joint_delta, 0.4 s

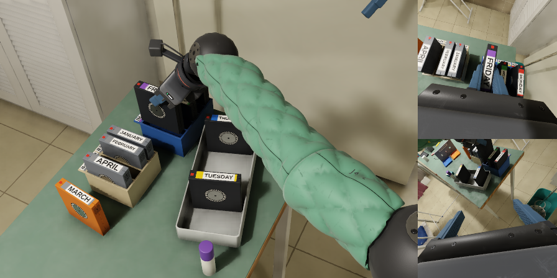R joints 41 30 -27 113 -117 80 3, 807 -99 271, 41 64 -65, 75 -65 -16, 110. L joints 83 34 -93 72 -126 50 51, 1099 232 165, 68 -2 -74, -2 -100 0, 22. Torso joints 705. Camera 605 829 887, 36 -56 -75, -88 -47 -7

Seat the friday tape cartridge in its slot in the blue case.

L490498500495491492504478
